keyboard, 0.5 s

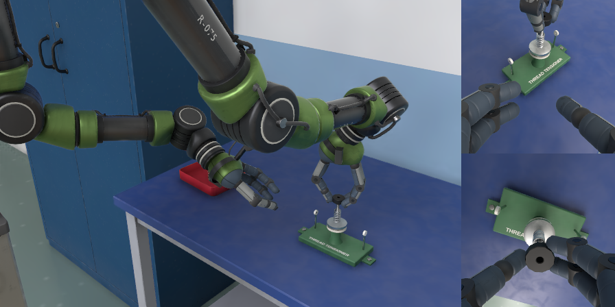R 213 580 966, 0 100 0, 95 0 -32, 17, tips 0 -18 145, 12 16 146, -12 17 146. L 68 578 967, 79 62 -1, -1 0 -100, 34, tips 0 26 145, 12 -25 147, -12 -25 147. Base. Camera 708, -1 44 90, 100 3 0

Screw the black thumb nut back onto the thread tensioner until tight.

R> f13 x15 L> x1
